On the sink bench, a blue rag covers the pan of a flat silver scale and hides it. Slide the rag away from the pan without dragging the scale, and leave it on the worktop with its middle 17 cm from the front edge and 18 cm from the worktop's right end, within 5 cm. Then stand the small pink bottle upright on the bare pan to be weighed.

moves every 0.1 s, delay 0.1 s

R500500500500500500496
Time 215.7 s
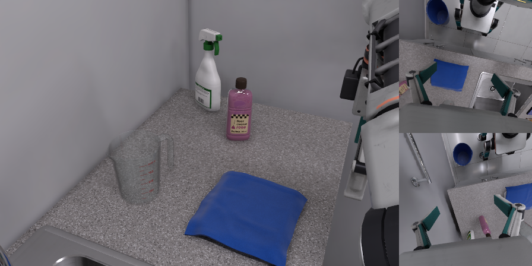C533 R615581480500600500459500409144e682555448 L565598374500600500459500409144e545558296

R496503497500498501500
R489508492500496502487
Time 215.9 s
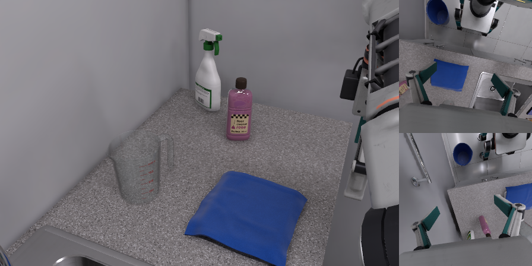C533 R615581480500600500459500409143e682555448 L565598374500600500459500409144e545558296

R479515485500492503500
R471521478499489504490
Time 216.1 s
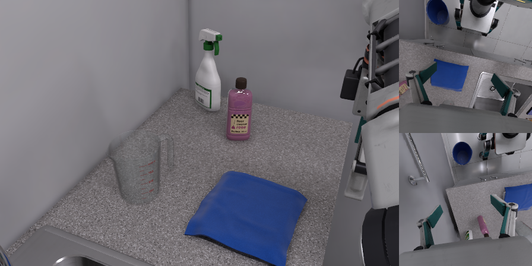C533 R613582479499600500461500408131e682556449 L565598374500600500459500409144e545558296

R463526473499486506500
R459529469499484507491
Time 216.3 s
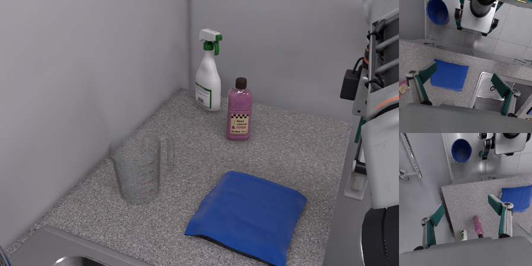C533 R608586475497600500468499405120e682558452 L565598374500600500459500409144e545558296

R456530467499482508500
R454531466498482508490
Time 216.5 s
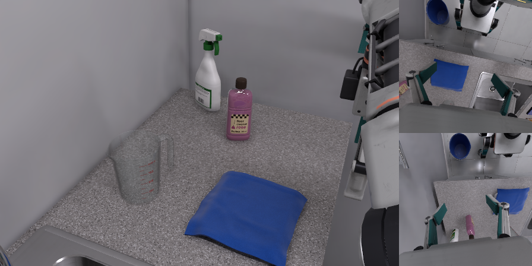C533 R601591470493600499477498403111e680562457 L565598374500600500459500409144e545558296

R453532465498482508500e480522526
R453533465498482509490
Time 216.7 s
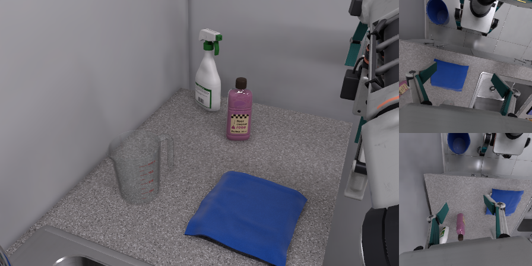C533 R593596464490599498487497401100e678565461 L565598374500600500459500409144e545558296

R454533465498481509500
R454532465498481509491
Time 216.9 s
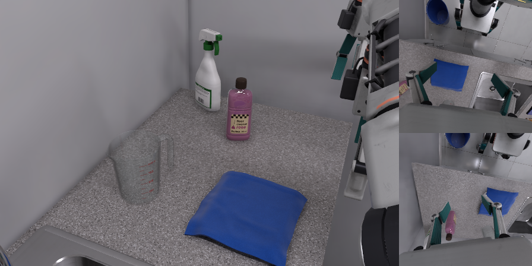C533 R585602458486599496498496400090e673568465 L565598374500600500459500409144e545558296

R454532465498481509500
R453532465498482509490
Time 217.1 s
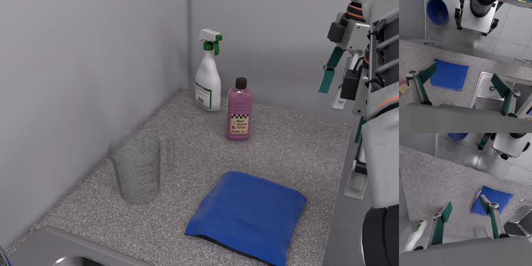C533 R577607453482598494509495401081e669570468 L565598374500600500459500409144e545558296

R453533465498482509500e469510510
R453533465498482508490e468509508
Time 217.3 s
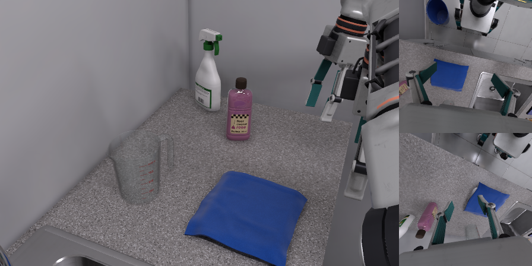C533 R570613447478597491520495402070e665571469 L565598374500600500459500409144e545558296

R453533465498481508500e465510507
R453533465498481508491e464509505
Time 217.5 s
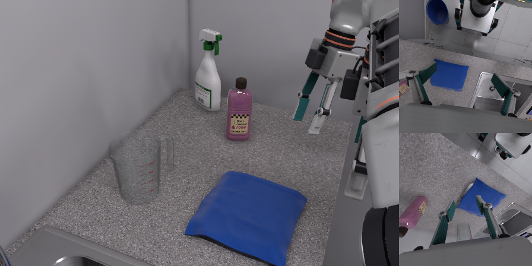C533 R562618441476596488530496405060e659572470 L565598374500600500459500409144e545558296

R454534465498481509500e463510504
R455535466499482509496e463511503
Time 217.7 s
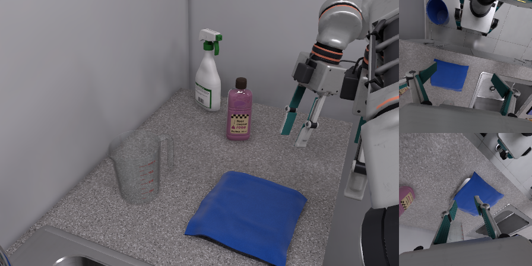C533 R554624435473595484541496409050e652573471 L565598374500600500459500409144e545558296

R458539468499484508500
R460544471499487506500
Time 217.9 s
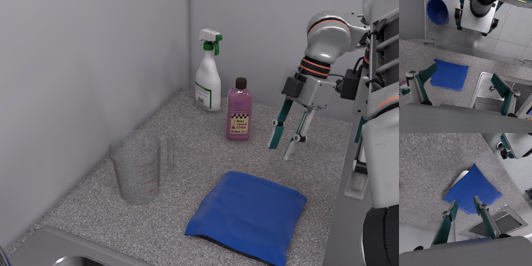C533 R547629430471594481550498413046e646574471 L566598374500600500459500409144e545558296

R467545475499491505500
R475542481499495503500
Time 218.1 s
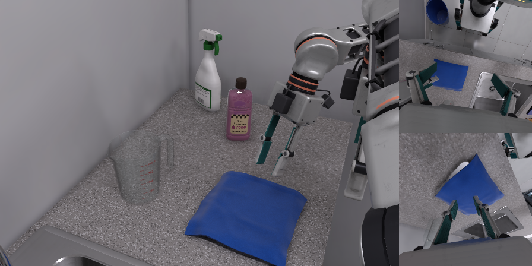C533 R540637425470593479556499417046e639576471 L565598374500600500459500409144e545558296

R483535487e478513501
R489527492
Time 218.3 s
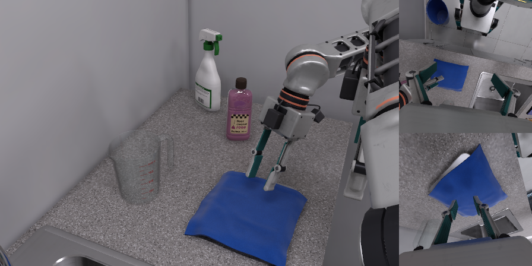C533 R536644422469592478558500419046e634578471 L565598374500600500459500409144e545558296

R493518496
hold
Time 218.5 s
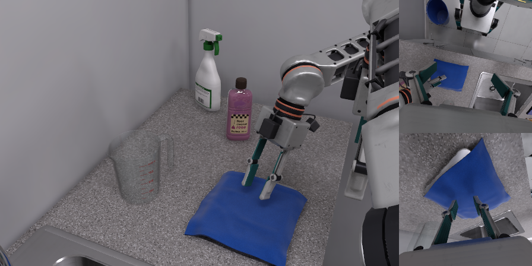C533 R534648420469592477559500419046e631580471 L565598374500600500459500409144e545558296

R499503499
hold
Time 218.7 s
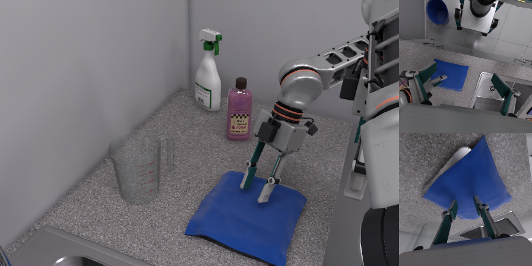C533 R534649420469592477559500419046e630581471 L565598374500600500459500409144e545558296

hold
hold
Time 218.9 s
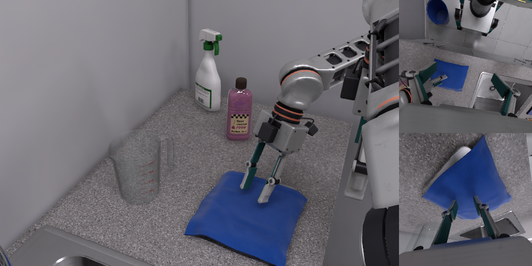C533 R534649420469592477559500419046e630581471 L565598374500600500459500409144e545558296

hold
R500502500
R500505500
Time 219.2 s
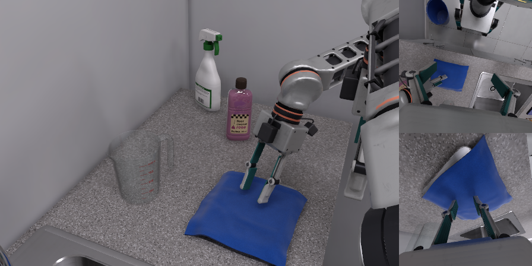C533 R534650420469592477559500419046e630581471 L565598374500600500459500409144e545558296

R500507500
R500508500
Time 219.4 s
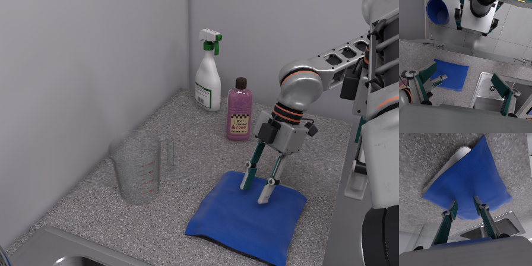C533 R534650420469592477559500419046e630581471 L565598374500600500459500409144e545558296

R500507500
R500507500
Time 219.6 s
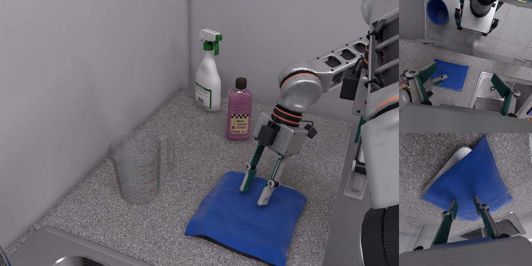C533 R534652420469592477559500419046e630581471 L565598374500600500459500409144e545558296

R500507500
R500507500
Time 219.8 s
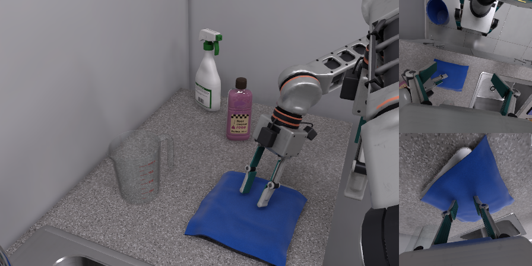C533 R534653420469592477559500419046e629582471 L565598374500600500459500409144e545558296

R500508500
R500500500
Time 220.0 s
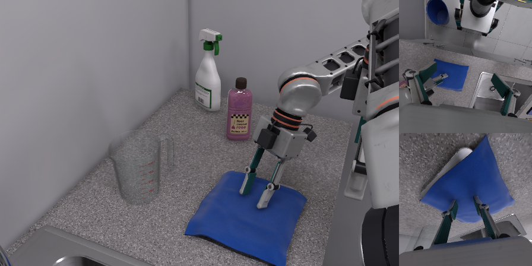C533 R534653420468592477559500419046e629582472 L565598374500600500459500409144e545558296

hold
hold
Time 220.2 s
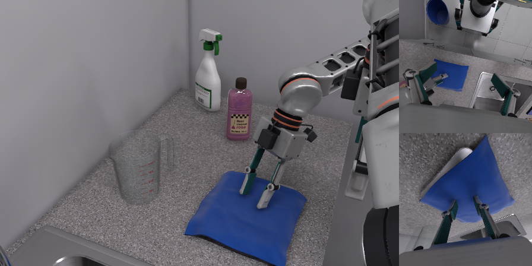C533 R534653420468592477559500419046e629582472 L566598374500600500459500409144e545558296

hold
hold
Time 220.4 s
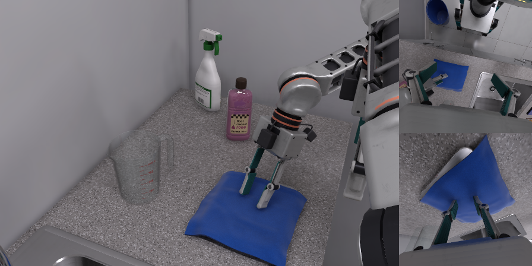C533 R533653420469592477559500419046e629582471 L565599374500600500459500409144e545559296

hold
R500501501500500500490
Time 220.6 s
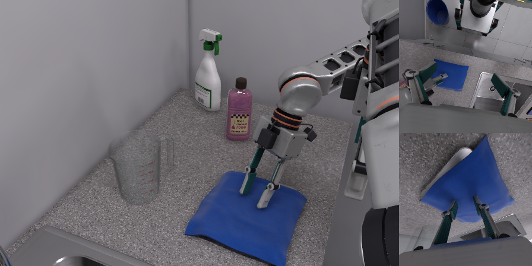C533 R534653420468592477559500419046e629582471 L565598374500600500459500409144e545558296

R501500502500500500490
R501500502500500500490
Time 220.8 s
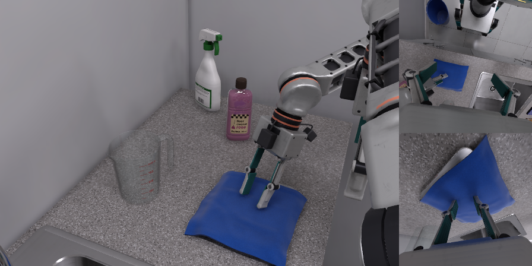C533 R534653420468592477559500419043e629582471 L565598374500600500459500409144e545558296

R500500501500500500490
R500501501500500500490
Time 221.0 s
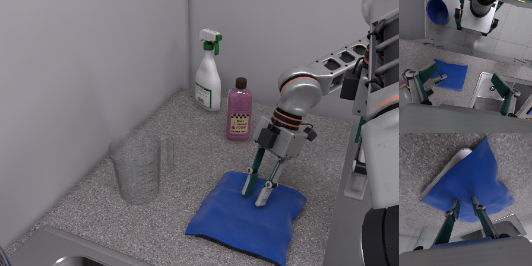C533 R534653420468592477559500419034e630582472 L565598374500600500459500409144e545558296

R500500500500500500490
R500500500500500500490
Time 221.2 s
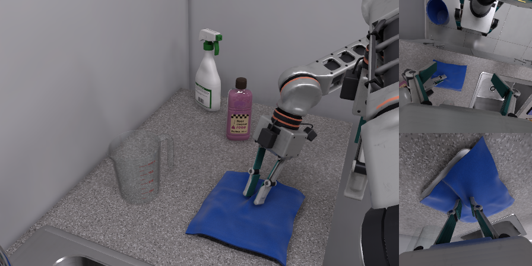C533 R534653421468592477559500419024e630582472 L565598374500600500459500409144e545558296

R500500500500500500492
R500500500500500500493
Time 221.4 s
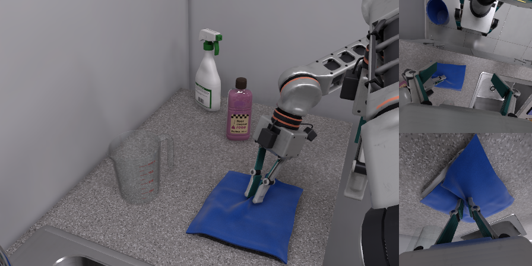C533 R534653421468592477559500419014e630582472 L565598374500600500459500409144e545558296

hold
hold
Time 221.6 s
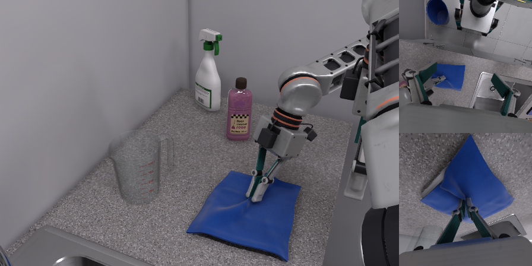C533 R534653421468592477559500419005e630582472 L565598374500600500459500409144e545558296

hold
hold
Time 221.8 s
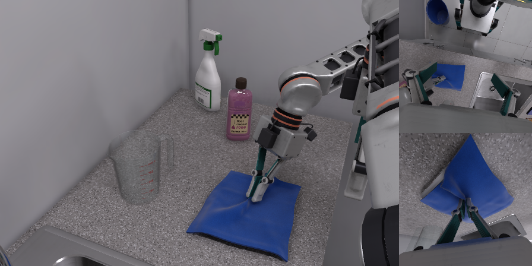C533 R534653421468592477559500419005e630582472 L565598374500600500459500409144e545558296

hold
R503495504
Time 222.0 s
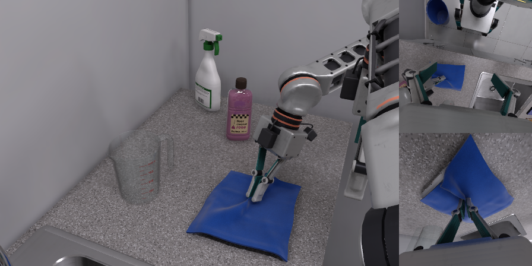C533 R534653421468592477559500419005e630582472 L565598374500600500459500409144e545558296

R507491510501500499500
R514490520502500498500
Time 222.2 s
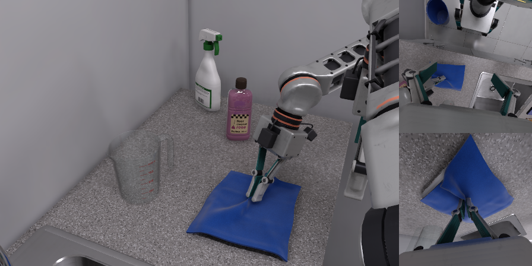C533 R534653421469592477559500419005e630582472 L565598374500600500459500409144e545558296

R521493530502500496500
R527496541503500496500e529505511
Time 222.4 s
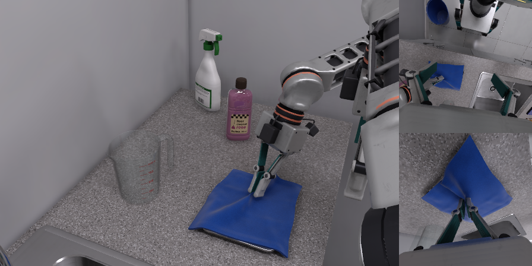C533 R536651423469593478559500419005e632581472 L565598374500600500459500409144e545558296

R532499548503500495500e533507512
R535500552504500495500e535509512
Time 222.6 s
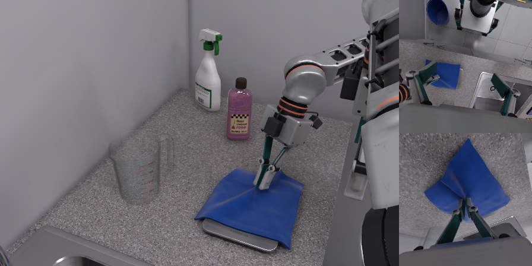C533 R540650430471593479559500419005e637581474 L565598374500600500459500409144e545558296

R535501554504500494500e534508510
R534502555504500494500e530510509
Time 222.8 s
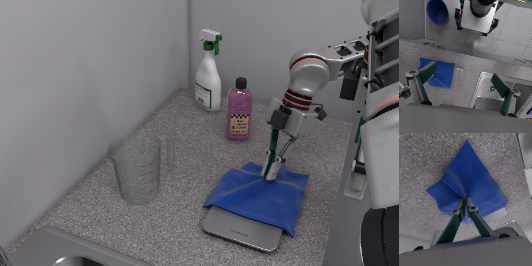C533 R546650438474595481559500419005e643583476 L565598374500600500459500409144e545558296

R533504556504500494500
R531506557504500494500
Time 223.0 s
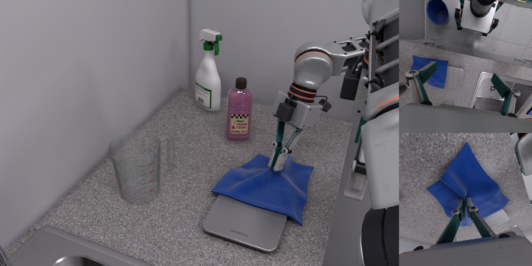C533 R552650447476596483559500419005e649585478 L565598374500600500459500409144e545558296

R529507558505500494500
R527508559505500494500
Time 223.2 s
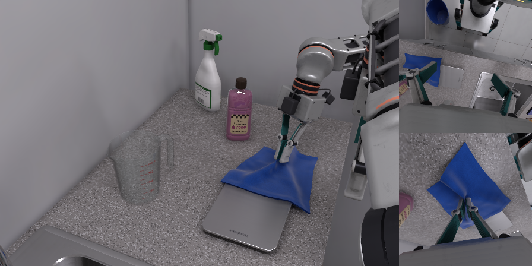C533 R557651457479597484559500419005e654587479 L565598374500600500459500409144e545558296

R525509559505500494500
R525509560505501494500e511507503
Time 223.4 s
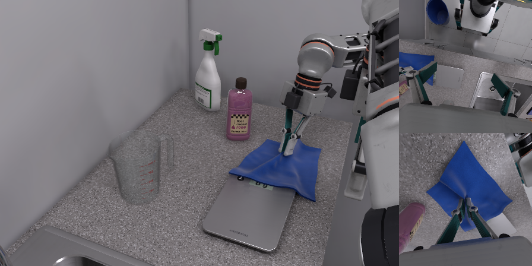C533 R562653466482597487559500419005e658588480 L565598374500600500459500409144e545558296

R524509559505501494500
R522508555504500494500
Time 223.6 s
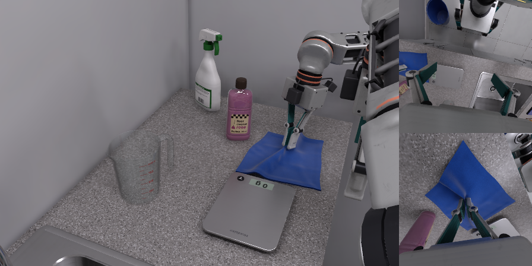C533 R566654476485598489559500419005e660589480 L565598374500600500459500409144e545558296

R519507548504500495500
R515506537
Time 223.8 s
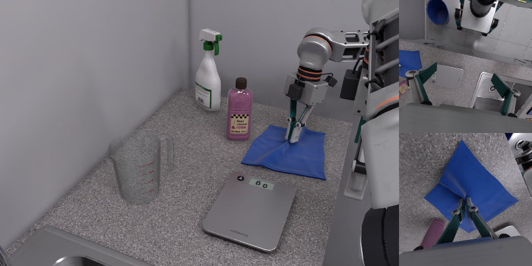C533 R570656486488599491558500419005e661590481 L565598374500600500459500409144e545558296

R511504527503500497500
R506502516
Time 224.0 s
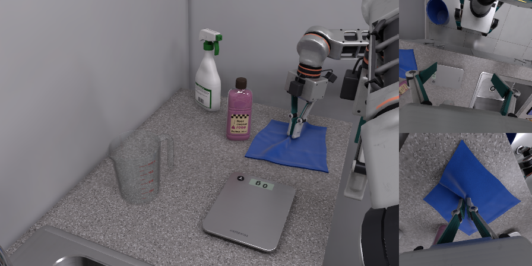C533 R573657493490599492559500419005e662590481 L565598374500600500459500409144e545558296

hold
hold
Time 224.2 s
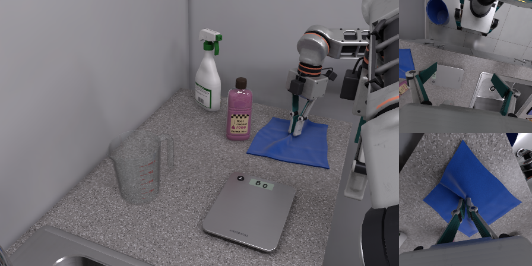C533 R574657496491599493559500419005e662590481 L565598374500600500459500409144e545558296

hold
hold
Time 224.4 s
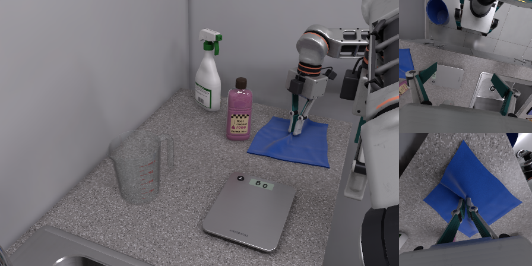C533 R574657497492599494559500419005e661590481 L565598374500600500459500409144e545558296

R500500500500500500524
hold
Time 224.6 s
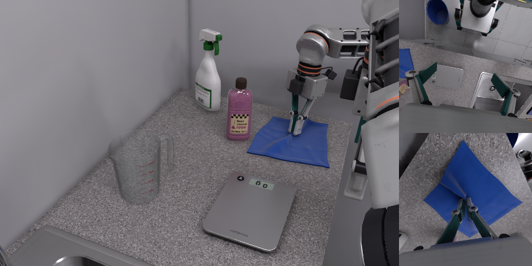C533 R574657497492599494559500419005e661590481 L565598374500600500459500409144e545558296

hold
hold
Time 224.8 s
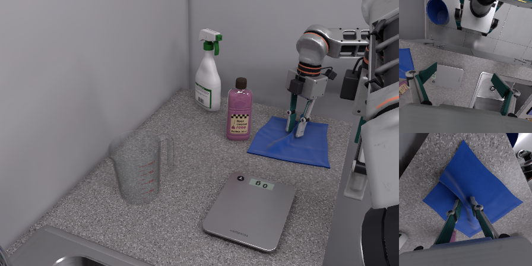C533 R574657497492599494559500419029e661590481 L565598374500600500459500409144e545558296

R500498500500502501500
R500494500500504502500
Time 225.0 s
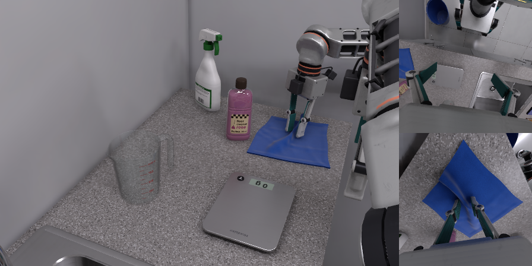C533 R574657497492599494559500419029e661590481 L565598374500600500459500409144e545558296

R499488500499507504507
R498481500498511507500
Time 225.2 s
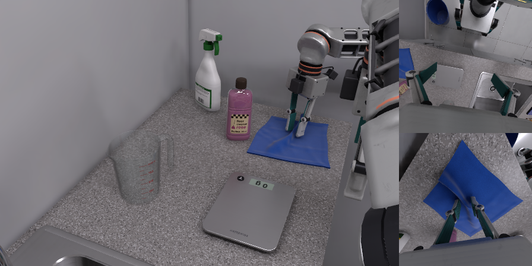C533 R574656497490599494556500417029e662590481 L565598374500600500459500409144e545558296

R496476500497514509512
R493472500496517510500
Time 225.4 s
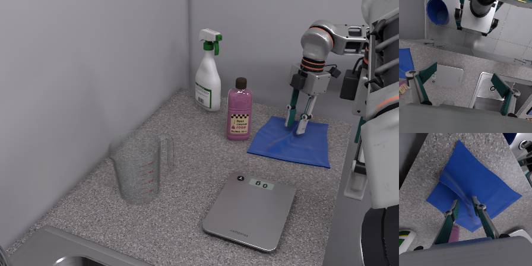C533 R574653497486599494551502414040e664591481 L565598374500600500459500409144e545558296

R488472500496518510518e511506501
R483473500496519511500
